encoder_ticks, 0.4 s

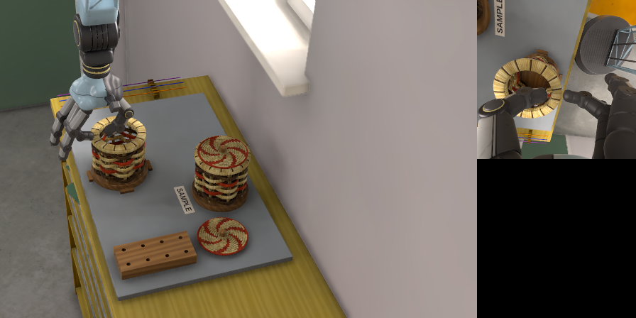R joints -2 59 16 121 -75 17 -98, 526 137 156, -5 -5 -100, -100 -6 5, 26, tips 0 -28 157, 30 97 175, 0 21 159, -30 96 175. Torso joints 857. Base. Camera 119 -1235 1315, 38 66 -65, 89 -45 7
2021,2720,2233,3422,1199,2237,938,26,0,-28,157,30,97,175,0,21,159,-30,96,175,857,0,0,2048

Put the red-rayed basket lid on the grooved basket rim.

2164,2725,2275,3378,1304,2277,863,26,0,-27,158,30,123,158,0,24,160,-30,122,159,857,0,0,2048
